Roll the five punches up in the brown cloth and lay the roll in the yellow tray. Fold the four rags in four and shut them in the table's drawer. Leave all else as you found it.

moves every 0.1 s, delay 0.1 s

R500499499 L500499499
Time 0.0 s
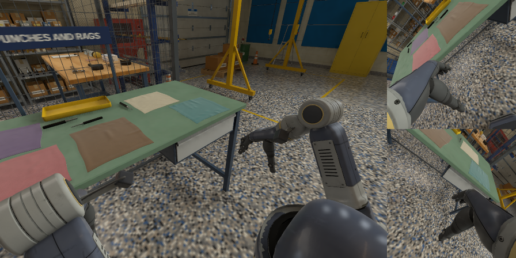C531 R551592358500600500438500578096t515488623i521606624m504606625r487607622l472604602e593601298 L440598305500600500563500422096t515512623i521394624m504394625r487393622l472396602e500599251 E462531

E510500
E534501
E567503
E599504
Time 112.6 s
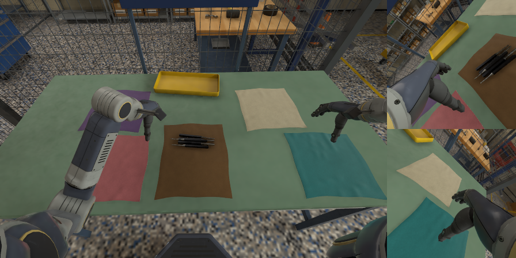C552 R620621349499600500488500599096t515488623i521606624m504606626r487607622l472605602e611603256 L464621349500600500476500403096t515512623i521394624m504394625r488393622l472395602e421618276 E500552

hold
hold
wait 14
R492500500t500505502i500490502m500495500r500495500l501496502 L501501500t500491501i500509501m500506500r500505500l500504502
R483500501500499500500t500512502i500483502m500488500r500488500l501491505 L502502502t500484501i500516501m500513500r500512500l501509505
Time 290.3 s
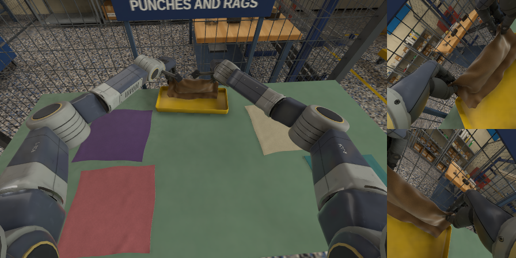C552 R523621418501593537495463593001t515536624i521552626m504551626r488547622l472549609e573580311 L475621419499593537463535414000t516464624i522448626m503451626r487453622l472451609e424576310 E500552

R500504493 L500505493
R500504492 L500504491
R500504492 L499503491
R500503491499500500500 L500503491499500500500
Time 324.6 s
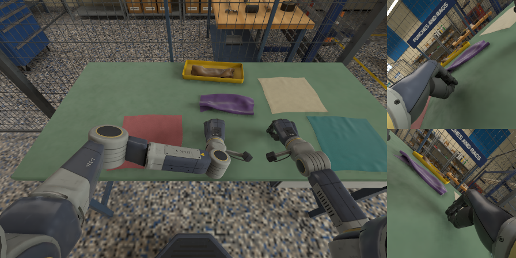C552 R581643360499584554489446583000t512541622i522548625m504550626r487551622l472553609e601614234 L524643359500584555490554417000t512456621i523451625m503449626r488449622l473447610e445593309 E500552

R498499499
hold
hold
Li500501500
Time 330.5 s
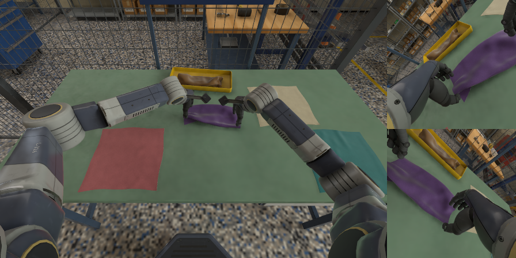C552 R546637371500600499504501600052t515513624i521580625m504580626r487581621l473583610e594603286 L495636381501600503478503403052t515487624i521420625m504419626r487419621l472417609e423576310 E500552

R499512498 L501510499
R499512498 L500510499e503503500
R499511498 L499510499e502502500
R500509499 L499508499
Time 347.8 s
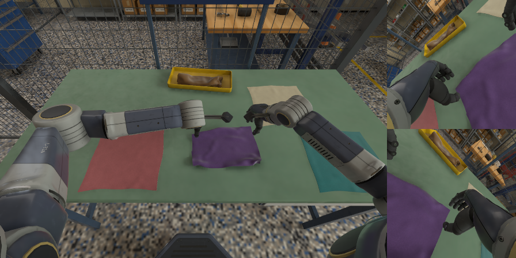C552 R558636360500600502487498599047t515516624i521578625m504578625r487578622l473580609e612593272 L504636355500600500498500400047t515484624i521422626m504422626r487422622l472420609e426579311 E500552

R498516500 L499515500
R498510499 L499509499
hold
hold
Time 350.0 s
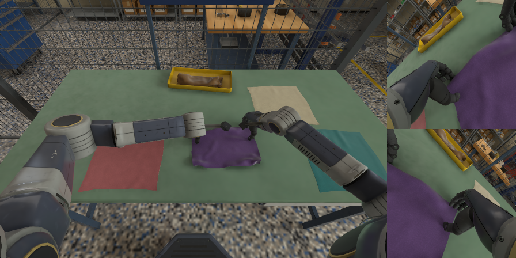C552 R558644360499600502487498599047t515516624i521578625m504578625r487578622l473580609e610597271 L504645355500600500499500400047t515484624i521422626m504422626r487422622l472420609e427584310 E500552

Rt500500501 L499500500
hold
Rt500501501
Rt500505500i500495500m500495500r500495500l500496500 Lt500494500i500506500m500505500r500505500l500506500
hold
Rt500505500i500495500r500495500l500496500 Li500507500m500505500r500505500l500505500
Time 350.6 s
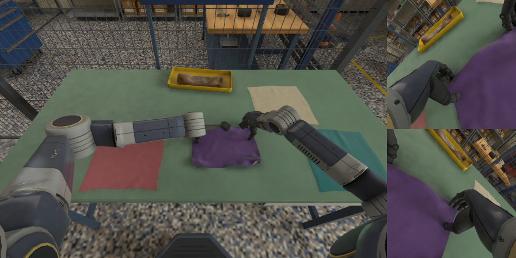C552 R558644361499600502487498599043t515517625i521575625m504575625r487576622l473578609e610597271 L504645356500600500499500400042t515482624i521425626m504425626r487424622l472423609e427584310 E500552

Rt500505500i500495500m500495500r500495500l500496500 Lt500495500i500507500m500505500r500505500l500505500
Rt500505500i500495500r500495500l500496500 Lt500496500i500507500m500505500r500505500l500505500
Rt500505500i500495500m500495500r500495500l500496500 Lt500496500i500507500m500505500r500505500l500505500
Rt500505500i500495500m500495500r500495500l500495500 Lt500496500i500507500m500506500r500505500l500505500
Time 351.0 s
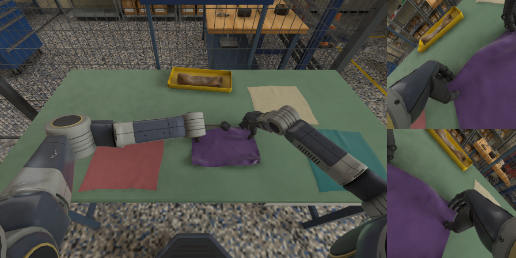C552 R558644361500600502487498599032t515521625i521568625m504569625r487569622l473573609e610597271 L504645356500600500499500400028t515476625i521435626m504432626r487431622l472430609e427584310 E500552

Rt500505500i500495500r500495500l500495500 Lt500495500i500507500m500505500r500505500l500505500
Rt500506500i500495500m500495500r500495500l500495500 Lt500495500i500508499m500506500r500505500l500505500
Rt500506500i500495500m500495500r500495500l500495500 Lt500495500i500508499m500506500r500505500l501505500
Rt501506500i500495500m500495500r500495500l500495500 Lt500495500i500507500m500506500r500505500l501505500
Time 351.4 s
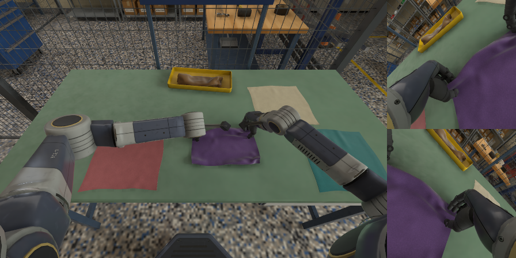C552 R558644361500600502487498599023t514526625i521563625m504564625r487563622l472567609e610597271 L504645356500600500499500400016t515471625i521443626m504438626r487437622l472436609e427584310 E500552

Rt501506500i500495500m500495500r500495500l500495500 Lt500495500i500505500m500506500r500505500l500505500
Rt501506500i500495500m500495500r500495500l500495500 Lt500494500i500506499m500506500r500505500l500505500
Rt500506500i500495500m500495500r500495500l500495500 Lt500494500i500506499m500506500r500505500l500505500
Rt500506500i500494500m500495500r500495500l500494500 Lt500494500i500505499m500506500r500505500l500505500
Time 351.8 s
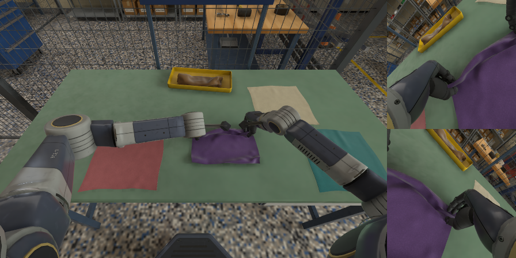C552 R558644361499600502487498599008t515533625i521556626m504557625r487556622l472560609e610597271 L504645356500600500499500400002t515465625i521449626m504446626r487444622l472443609e427584310 E500552

Rt500506500i500494500m500495500r500495500l500494500 Lt500493499m500506499r500506500l500505500
Rt500506500i500494499m500495500r500494500l500494500 Lt500494499i500502499m500504499r500506500l500506500
Rt500507499i500493498m500494499r500494500l500494500 Lt501484495i499509497m500504498r500506500l500505500
Rt500503499m500493499l501494500 Lt502473489i498515493m500506496
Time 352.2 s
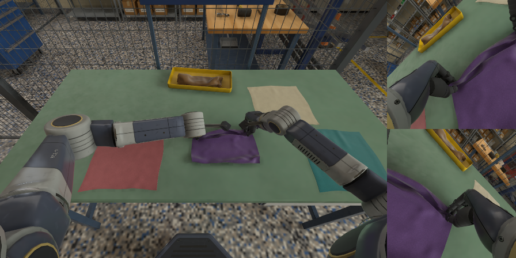C552 R558644361499600502487498599001t515536626i521552626m504553626r487551622l472554610e610597271 L504644356500600500499500400000t515464626i522449626m504450626r487450622l472448609e427584310 E500552

Rt500509498m500498499 Lt504466483i497520491m501508495
Rt502522492i499489496m501496497
R500503498t503533486i498484493m501493496
Rt504535483i497481491m501491495
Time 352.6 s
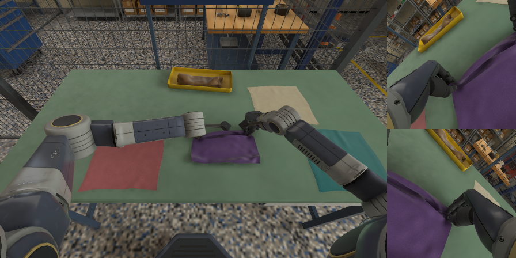C552 R558644361499600502487498599000t515538625i522551626m504551625r487547622l473549610e610597271 L504644356500600500499500400000t515462625i521450625m505451625r487453622l472451609e427584310 E500552

Lm499508496
hold
hold
hold
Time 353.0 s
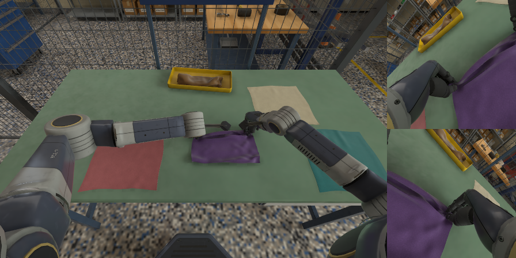C552 R558644361499600502487498599000t516540625i522552626m504551625r487547622l473548609e610597271 L504644356500600500499500400000t515461625i521450626m504452625r487453622l472451609e427584310 E500552

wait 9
R500498499 L500496499
R500493499 L500491499e500493503
R499488499 L500486499
R498484499 L500484499
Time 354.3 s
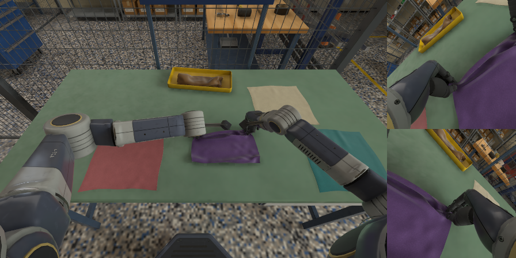C552 R558642360500600502487498599000t515541624i522552626m504551625r487547622l473548609e611596271 L504642355500600500499500400000t515461625i521450626m504452625r487453622l472451609e427581310 E500552

R499483498e503489506 L499484499
R499484499 L499485499
R499487499 L500487499
R499489499 L500489499
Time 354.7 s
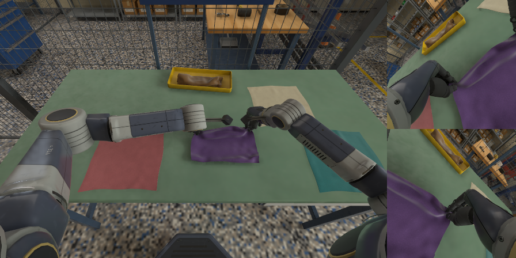C552 R558636360500600502487498599000t515541624i523552626m504551625r487547622l473548609e612593273 L504635355500600500499500400000t515461625i521450626m504452624r487453622l472451609e427579311 E500552

R499493499 L499493499
hold
hold
hold
hold
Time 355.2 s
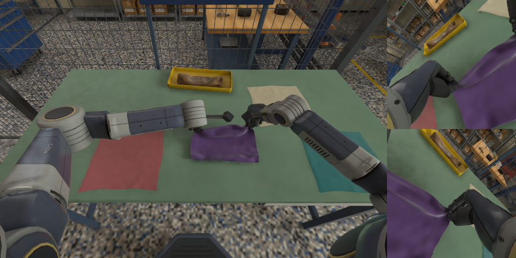C552 R558634360500600502487498599000t515541624i523552626m504551625r487547622l473548609e612592273 L504634355500600500499500400000t515461625i521450626m504452624r487453622l472451609e426578311 E500552

hold
hold
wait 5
R499494500 L499494500
R498488501501500500500 L499489501501500500500
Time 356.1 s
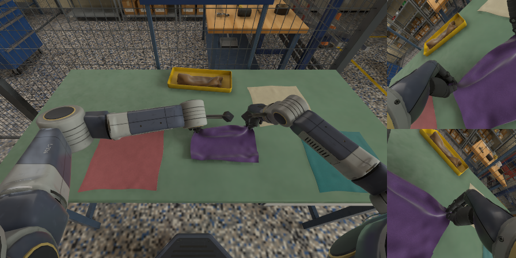C552 R558634360500600502487498599000t515541624i523552626m504551625r487547622l473548609e612592273 L504633355500600500499500400000t515461625i521450626m504452624r487453622l472451609e426578311 E500552

R498483501502501500500 L499484502502500500500
R498479501502501500500 L498482502502501500500e499488503
R497476502502500500500 L498479503503501500500
R497474503502500500500 L498477504503501500500
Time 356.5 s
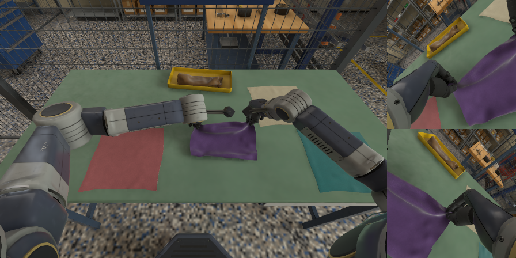C552 R557626361500600504488496599000t515541624i523552626m504551625r487547622l473548609e613589275 L504626357500600503498503400000t515461625i521450626m504452624r487453622l472451609e426574312 E500552

R497473502503501500500e502487508 L497475504503501500500
R497473502503501500500e502486508 L497475504
R497473503503501500500e501487509 L498475505503500500500
R497473504 L499476506503501500500
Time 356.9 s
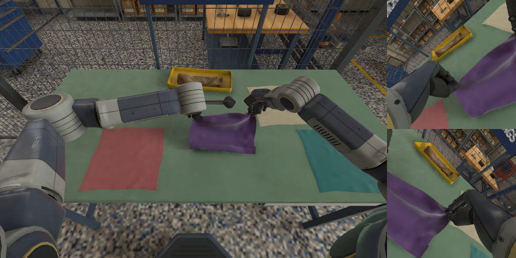C552 R556615363500600508489492599000t515541624i523552626m504551625r487547622l473548609e614584278 L503616359500600507497507400000t515461625i521450626m504452624r487453622l472451609e425569313 E500552

R498474505503501500500 L499476508503501500500
R498474507503501500500 L498477510503501500500
R499474508504501500500 L499478511504501500500e502487502
R500475510504501500500 L500479513505501500500
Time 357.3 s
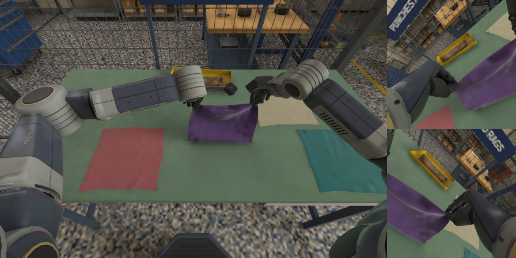C552 R555603366499599512490488599000t515541624i523552626m504551625r487547622l473548609e613579282 L503606364500599511495511401000t515461625i521450626m504452624r487453622l472451609e425564314 E500552

R501477512504501500500 L501480514505501500500
R501477513505501500500e497489509 L501481515504501500500
R500478514505501500500e498488508 L501481515504501500500
R501478514505502500500e497488509 L501481515505502500500
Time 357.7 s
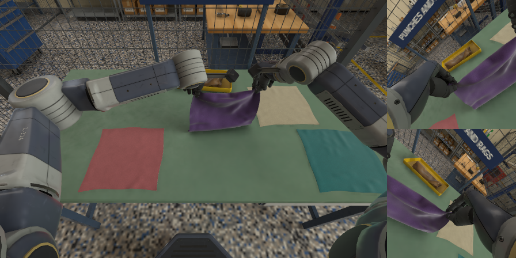C552 R556592373500598520492480598000t515541624i523552626m504551625r487547622l473548609e613574286 L504596372499598519494518402000t515461625i521450626m504452625r487453622l472451609e426560314 E500552

R501478513505502500500 L501482515505502500500
R501478513505501501500 L500482515504501500500
R501480513504501500500 L501483513504501500500
R501482511503501500500 L501486512504501500500
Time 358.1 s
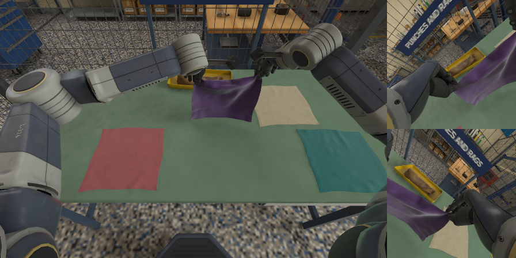C552 R557584379499597526494474596000t515541624i523552626m504551625r487547622l473548609e611570289 L504589378500597524492524403000t515461625i521450626m504452625r487453622l472451609e428557315 E500552

R500485508503501500500 L500488510
R500489506503501500500 L500490507502500500500
R499493503 L500494503
hold
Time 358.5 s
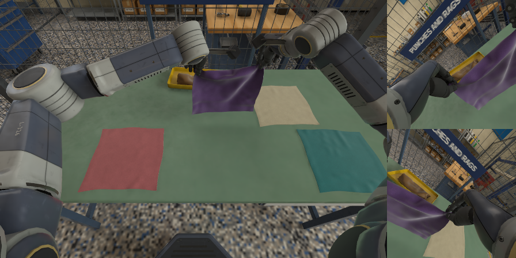C552 R557578383500596529495471596000t515541624i522552626m504551625r487547622l473548609e610568291 L505585382499596527491527404000t515461625i521450626m504452625r487453622l472451609e429555315 E500552

L498499499501500499500
hold
L499500498500500500500
hold
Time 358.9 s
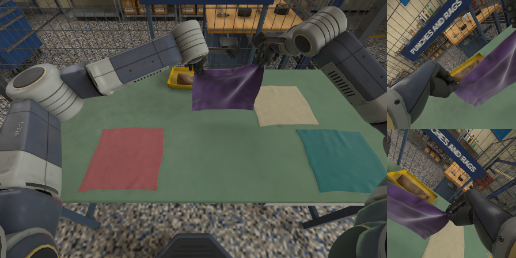C552 R557578383500596529495471596000t515541624i522552626m504551625r487547622l473548609e610568291 L505584383500596528491528404000t515461625i521450626m504452625r487453622l472451609e429555315 E500552

hold
L499499499
hold
hold
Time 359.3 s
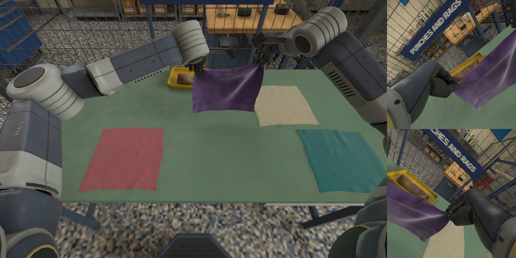C552 R557578383500596529495471596000t515541624i523552626m504551625r487547622l473548609e610568291 L505585383500596528491528404000t515461625i521450626m504452625r487453622l472451609e429555315 E500552

hold
hold
hold
hold
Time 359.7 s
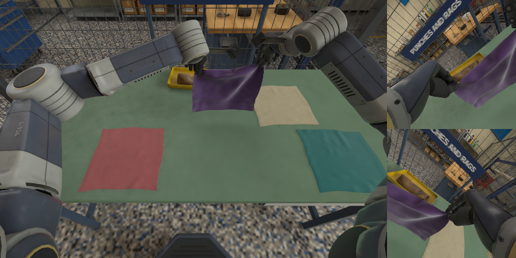C552 R557578383500596529495471596000t515541624i522552626m504551625r487547622l473548609e610568291 L505585383500596528491528404000t515461625i521450626m504452625r487453622l472451609e429555315 E500552

hold
hold
hold
hold
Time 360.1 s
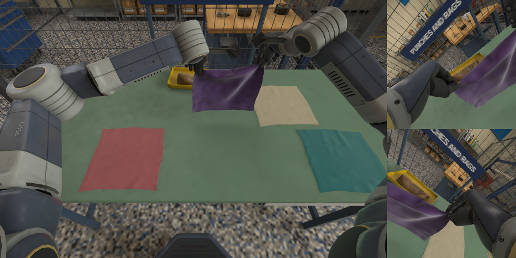C552 R557578383500596529495471596000t515541624i522552626m504551625r487547622l473548609e610568291 L505585383500596528491528404000t515461625i521450626m504452624r487453622l472451609e429555315 E500552

hold
R499503500 L499503500e500500500
R499507501 L498507501e499502500
R499510502501500500500 L498509502501500500500e499504500
R499511502 L499510502
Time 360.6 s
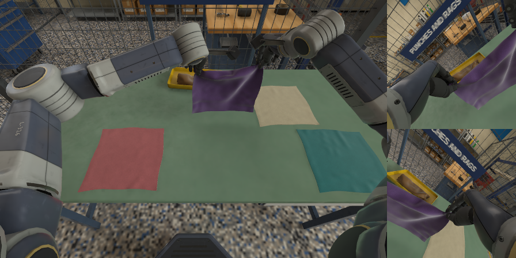C552 R557581384500595530495470595000t515541624i523552626m504551625r487547622l473548609e610570291 L504588383500596528491528404000t515461625i521450626m504452625r487453622l472451609e428556315 E500552

R498512502501500500500 L498512502501500500500
R498514502502500500500 L498513503502500500500
R498516502e499509498 L498515501
R498517500501500500500e500508497 L498516499502500500500
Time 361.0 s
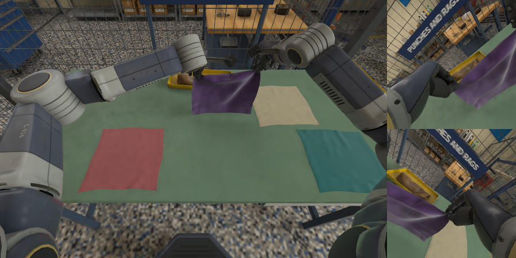C552 R557587385500595531495469595000t515541624i523552626m504551625r487547622l473548609e610574290 L504593385500595530491530405000t515461625i521450626m504452624r487453622l472451609e428560315 E500552

R498515493501500500500 L499515493
R499514486501500500500 L499513487
R499512482 L499511483
R499510480 L499510481e495506498
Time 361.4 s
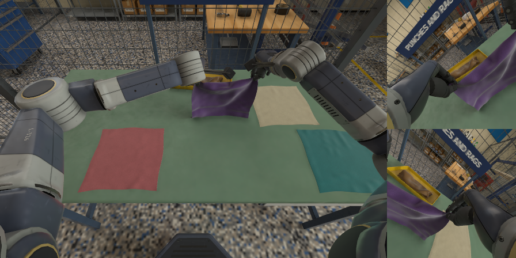C552 R556594381499595533495467594000t515541624i523552626m504551625r487547622l473548609e611579285 L504600381500595531491531405000t515461625i521450626m504452624r487453622l472451609e426564314 E500552

R499510481 L499510480e495505498
R499512481 L499511481e495505498
R499513482 L499511483
R500513482501500500500 L499512483501500500500
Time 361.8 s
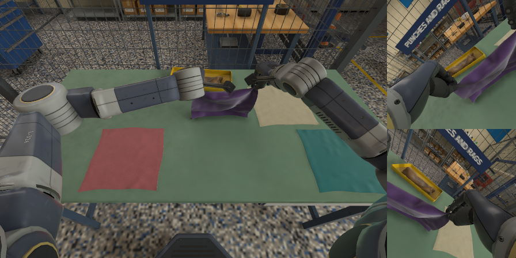C552 R556599373499594533495467594000t515541624i522552626m504551625r487547622l473548609e613584280 L504604373500595531491531405000t515461625i521450626m504452624r487453622l472451609e424566313 E500552

R500513482e503511485 L499512483
R499514483e503510486 L499512482
R499514483e501511486 L499512482
R499514483501500500500e500513484 L499513483501500500500
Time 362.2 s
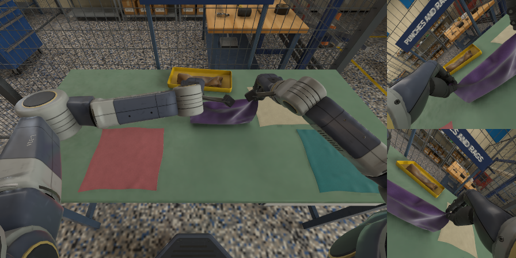C552 R557606366499594534495466594000t515541624i522552626m504551625r487547622l473548609e614589273 L504610366500595532491532406000t515461625i521450626m504452624r487453622l472451609e423569312 E500552

R500514483 L499513484
R500514482 L499513483
R499514482 L499512483
R499514483501500499500 L499512483501500500500e499507498
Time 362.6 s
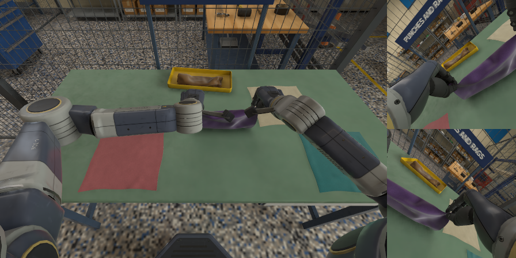C552 R557611360499594535496465594000t515541624i522552626m504551625r487547622l473548609e614596264 L504615360500594533490533406000t515461625i521450626m504452624r487453622l472451609e422574311 E500552

R500513483 L499512483e501505499
R500513483 L499513483
R500514483501500500500 L500513482501500500500
R499515483 L499513483
